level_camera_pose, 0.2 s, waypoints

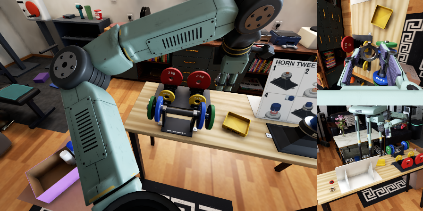R 222 256 393, 24 88 40, -16 44 -88, 50. Base. Camera 1351, 0 70 72, 100 0 0
R555564348524588540484544412050 B500500500

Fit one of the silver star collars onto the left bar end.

R552567348518590541472544415043
